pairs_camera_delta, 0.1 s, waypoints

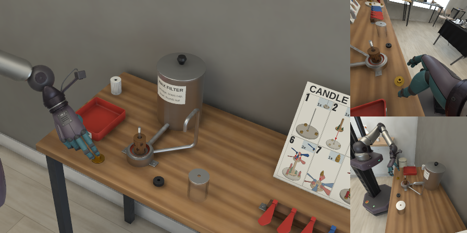R -253 80 1537, 34 61 71, 38 60 -70, 84, tips 15 -4 125, 24 94 126, 6 96 125, -10 41 66, -21 39 59. Base. Camera 1133, 3 -76 -64

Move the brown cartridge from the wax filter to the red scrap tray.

position x=+34 y=-17 z=-10 rotation rx=+0.1 ry=+0.2 rz=+0.3 grip=-19 thumb thumb_x=+0 thumb_y=+11 thumb_z=+0 index index_x=+0 index_y=-11 index_z=+0 middle middle_x=+0 middle_y=-12 middle_z=+0 ring ring_x=+0 ring_y=+0 ring_z=+0 little little_x=+0 little_y=+0 little_z=-1 | base forward=+0 left=+0 turn_left=+0.0
